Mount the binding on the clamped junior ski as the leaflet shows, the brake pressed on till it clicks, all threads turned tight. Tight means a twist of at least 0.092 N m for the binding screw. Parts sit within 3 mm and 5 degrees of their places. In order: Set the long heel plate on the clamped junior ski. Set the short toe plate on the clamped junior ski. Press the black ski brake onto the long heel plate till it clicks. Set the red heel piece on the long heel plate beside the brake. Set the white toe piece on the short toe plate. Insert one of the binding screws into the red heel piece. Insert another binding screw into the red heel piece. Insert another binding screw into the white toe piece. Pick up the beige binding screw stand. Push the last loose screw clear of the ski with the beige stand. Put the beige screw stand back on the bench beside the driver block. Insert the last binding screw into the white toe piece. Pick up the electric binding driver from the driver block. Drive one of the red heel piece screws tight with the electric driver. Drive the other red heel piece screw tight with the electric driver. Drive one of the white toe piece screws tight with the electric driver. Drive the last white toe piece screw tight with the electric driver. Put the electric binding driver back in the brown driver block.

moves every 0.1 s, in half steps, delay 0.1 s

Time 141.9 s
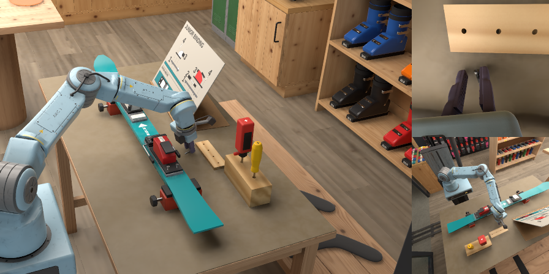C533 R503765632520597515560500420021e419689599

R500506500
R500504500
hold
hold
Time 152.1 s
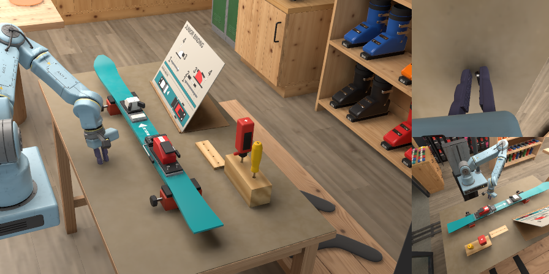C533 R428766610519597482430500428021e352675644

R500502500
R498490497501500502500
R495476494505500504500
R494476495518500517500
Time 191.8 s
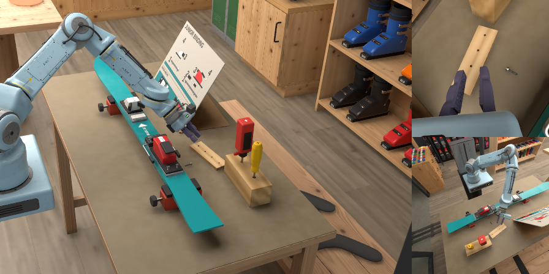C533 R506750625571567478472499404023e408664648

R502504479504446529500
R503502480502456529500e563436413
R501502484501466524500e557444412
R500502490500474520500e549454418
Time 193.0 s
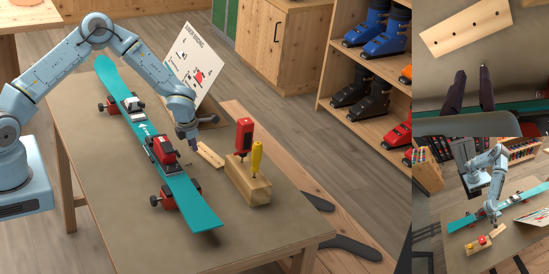C533 R505752615517598507550497413023e429659629

R496502481486472528500e521552514
R498502487490480520500e514540512
R498502494494488512500e508524507
hold
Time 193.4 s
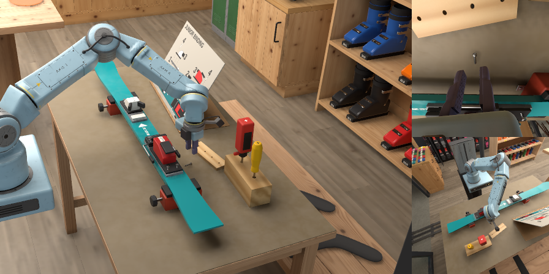C533 R504752612500600500563500423023e432667631

hold
hold
R500514503
R498528504
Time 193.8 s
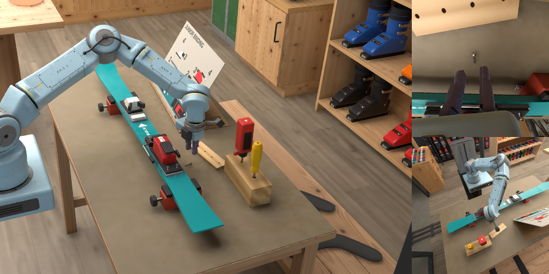C533 R504753612500600500563500423023e432668631

R498540507
R498542507
R498538504
R501530502
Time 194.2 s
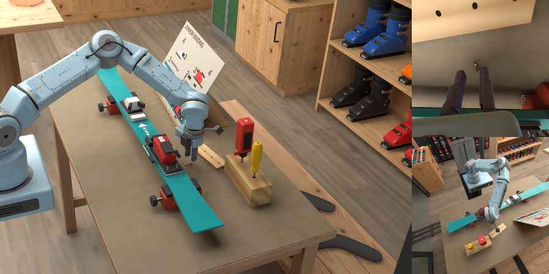C533 R503762613500600500563500423023e433673633

R500520500
R500512500
R500508500
R500508500
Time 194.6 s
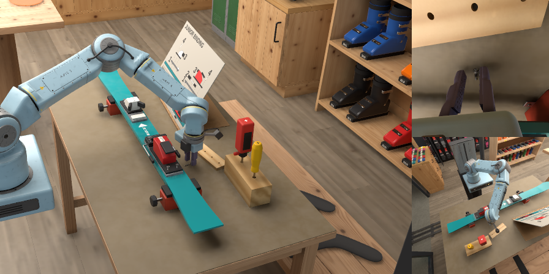C533 R503765613500600500563500423023e434676633

R500506500
R500506500
R500506500
R500506500
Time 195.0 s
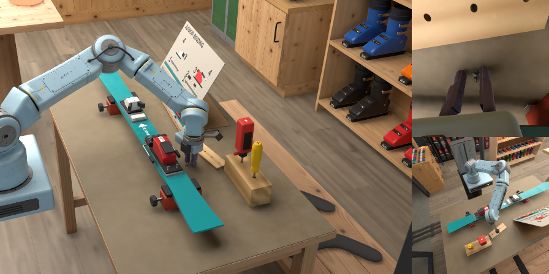C533 R504767613500600500563500423023e435677633

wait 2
R498500501
R498498501
hold
R498500501500500500477
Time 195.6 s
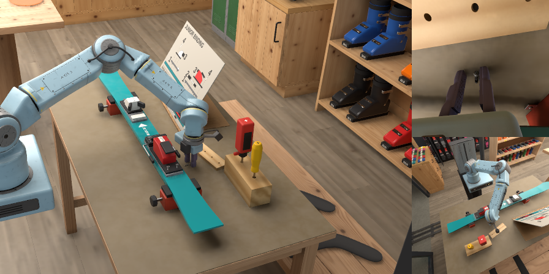C533 R503766613500600500563500423023e434677633

hold
R500502500
hold
hold
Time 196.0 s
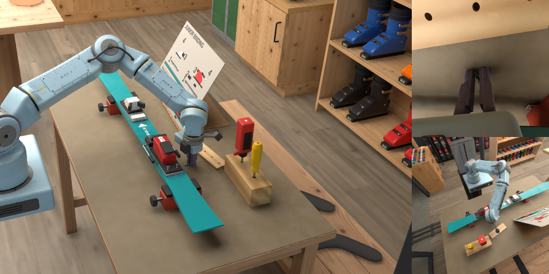C533 R503767613500600500563500423008e434677634

hold
hold
hold
R500484500
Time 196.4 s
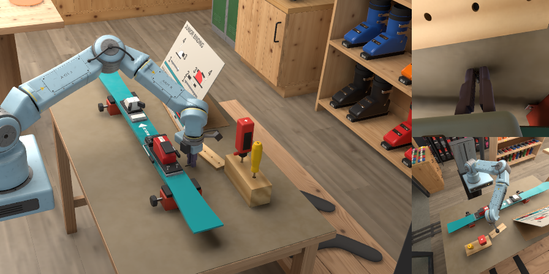C533 R503767613500600500563500423008e434677634

R500462500
R500436500
R500416500e482444489
R499400498e478434484
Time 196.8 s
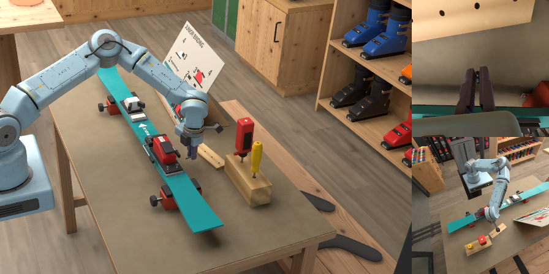C533 R503754613500600500563500423008e432669632

R497388500e475434484
R490386497497496502500e471436484
R479394488492488506500
R448426471485474514500
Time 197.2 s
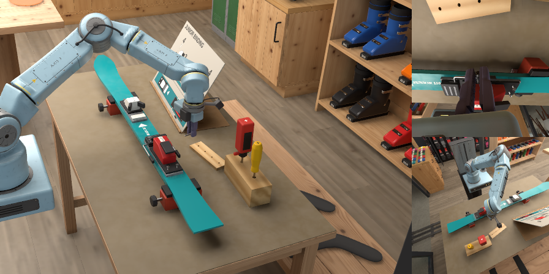C533 R501730612498600498567499425008e425655629

R422466459477460520500
R404488452473452520500e443476528
R399498448476448518500
R396500445484444512500
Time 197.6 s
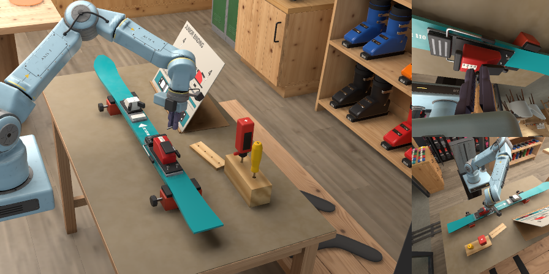C533 R482725602490597479588499452008e413648634

R395502446492442506500
R394502449506444501500e421430484
R397504452516444498500e427410450
R401504454524446499500e443402418
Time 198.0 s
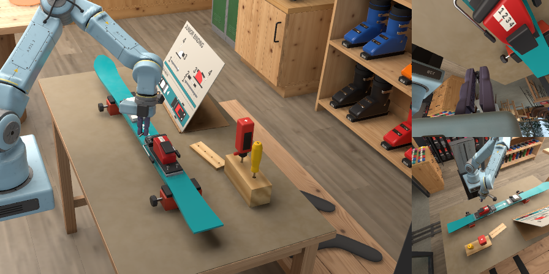C533 R457725590499598481600500497008e397634631

R406510461530450503500e464408395
R424536469528460504500
R446566478522472503500
R473588490511484502500e568524494
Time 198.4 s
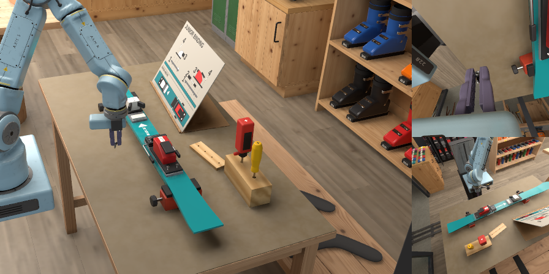C533 R443735584500600500597500524008e396621612

R490596497e578562544
R498596501e577580562
R500586500e566584558
R500564500e546572548
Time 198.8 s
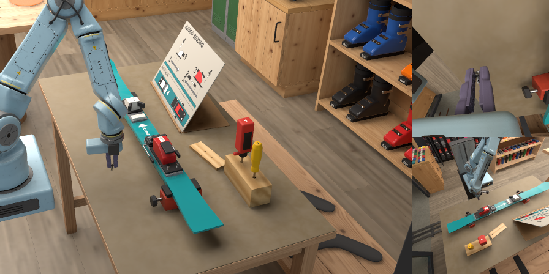C533 R442753584500600499597501525008e412636623

R500542500e529556538
R500522500e514532522
Re503512508
hold
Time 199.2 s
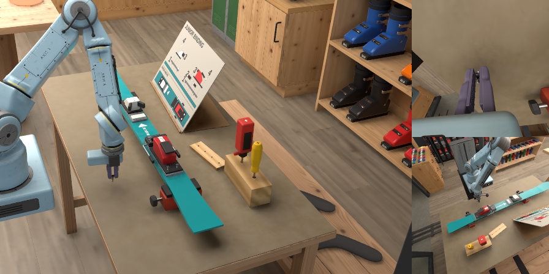C533 R442759584500600500597500525008e416644628

hold
R500510500e506514508
R500522500e512528516
R501526502e514534519
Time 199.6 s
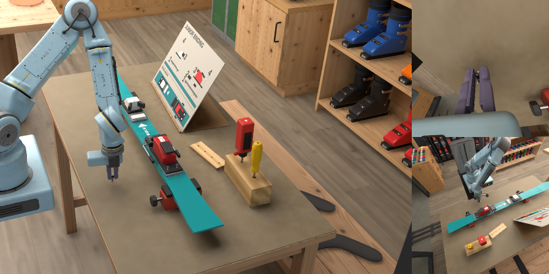C533 R442761584500600500597500525008e417647630

R500522500e512532519
R500516500502500499500e507530520
R500512500e503526518
R500508500e500524517
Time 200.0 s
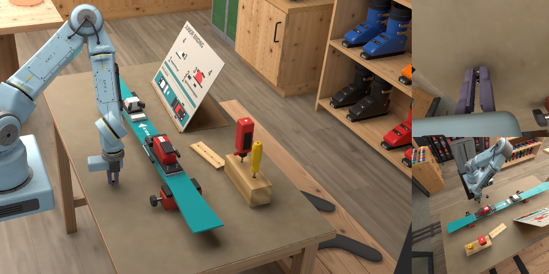C533 R442765584500600500597500525008e419654634

R500506500e499520516
R502506499e499518516
R500506500e498518514
Re496518515
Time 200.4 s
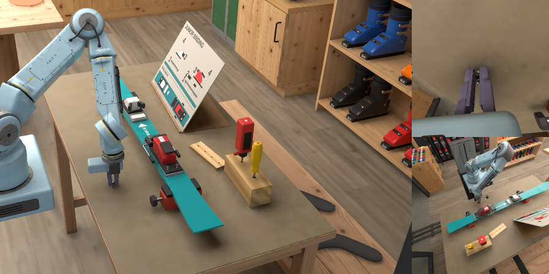C533 R442766584500600500597500525008e419658637

R500504500500500500513
hold
R500504500
hold
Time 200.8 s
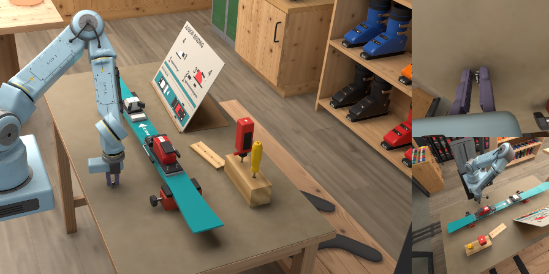C533 R443766584500600500597500525020e418659638

R497502500
R501494502e493504508
R506482501497500500500e482504516
R507478500488506497500e462512533
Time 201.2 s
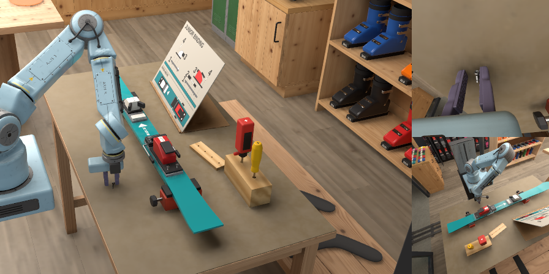C533 R443764584500600499597500525021e416660640

R504480499478512497500e446520545
R502484499465516496500e432530556
R502486496456520495500e429534556
R503488498458518494500e436540548
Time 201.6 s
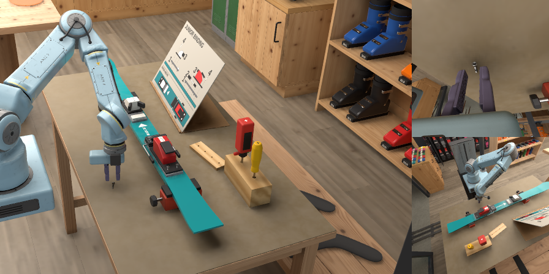C533 R444760583501597475599502513021e403665651

R503490498465516494500e445550544
R502492496474512495500
R502494499482508496500
R502496499492504499500
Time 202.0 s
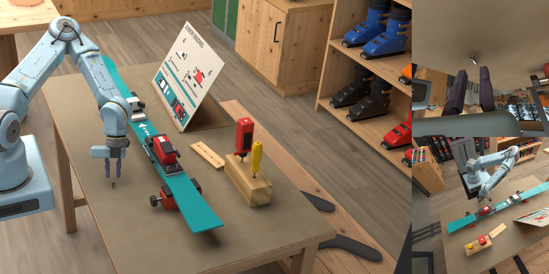C533 R444759583502590456600500504021e394674658

hold
hold
hold
hold
R495510496
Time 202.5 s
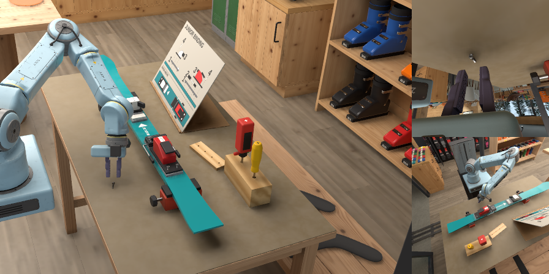C533 R444758583502589455600500503021e394675658

R491520492498498501500
R492526493
R498524497
R500518500
